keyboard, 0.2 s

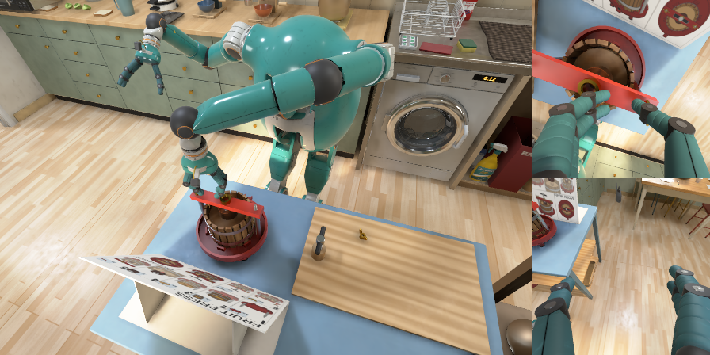R -479 517 948, -26 65 -72, -96 -16 21, 126, tips 0 -75 146, 12 74 147, -12 74 147. L -188 603 512, 1 100 1, -100 1 2, 29, tips 0 23 145, 12 -23 146, -12 -23 147. Base. Camera 1581, -3 73 68, 100 5 0

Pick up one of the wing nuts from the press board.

L> a17 w4 q1 z2
